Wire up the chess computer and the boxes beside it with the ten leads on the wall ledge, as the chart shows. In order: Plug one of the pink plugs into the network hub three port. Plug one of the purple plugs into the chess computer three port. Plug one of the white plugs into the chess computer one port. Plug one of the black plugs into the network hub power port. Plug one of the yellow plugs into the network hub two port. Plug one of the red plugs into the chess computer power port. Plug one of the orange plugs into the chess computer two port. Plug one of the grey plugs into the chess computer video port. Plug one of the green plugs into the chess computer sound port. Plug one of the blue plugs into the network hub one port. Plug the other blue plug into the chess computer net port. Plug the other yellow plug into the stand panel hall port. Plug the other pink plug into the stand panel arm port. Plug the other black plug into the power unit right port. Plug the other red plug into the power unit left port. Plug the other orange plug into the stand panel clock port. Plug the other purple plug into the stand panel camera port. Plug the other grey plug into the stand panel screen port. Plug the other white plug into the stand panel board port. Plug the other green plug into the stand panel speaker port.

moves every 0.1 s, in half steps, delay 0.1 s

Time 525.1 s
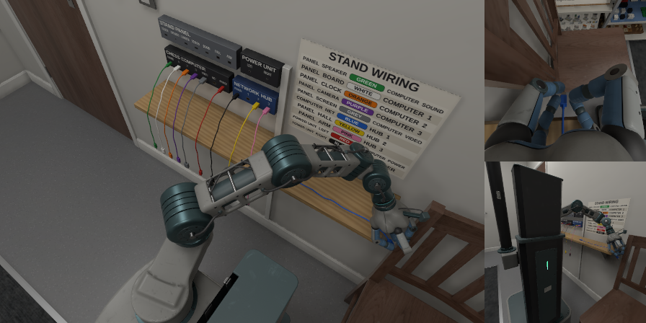C553 R619729349545582464411541481021t500486658i521500625m500526657r475500659e527647364

Rm500508502
Rm500506503
Rm500501502
R500500500m500497502
Rm500494501
Rm500492499
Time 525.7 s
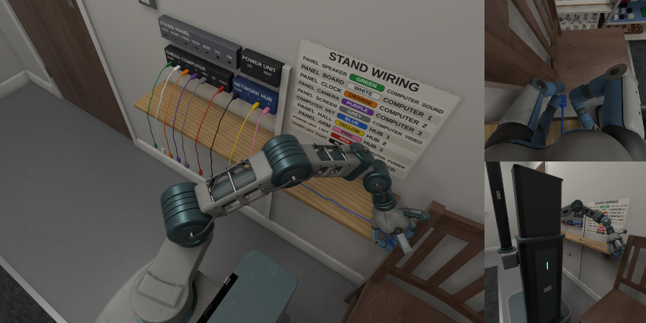C553 R619729349544582464410540481023t500486658i521500625m500528659r475500659e527647364

Rm500497498r500500499
Rm500501499r499500499
R499500498r499500499
R496500498501500502500
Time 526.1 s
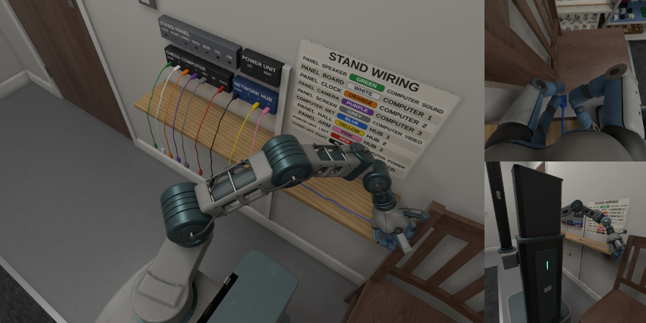C553 R619729349545582464411541481019t500486658i521500625m500524658r475500658e527647364

R493498498506500508500m500501500
R493498498517502517500
R495500497527504527500
R496500498533504533500
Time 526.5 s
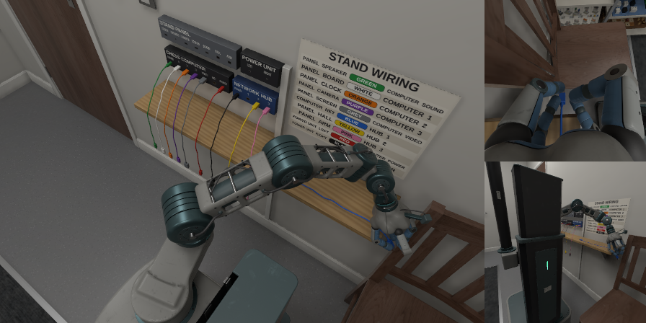C553 R618729349537588471407534485021t500486658i521500625m500526658r474500658e529645359

R497500500531502531500
R500504503527502527500e538524458
R498506501521500522500e525548471
R497510497514496517500
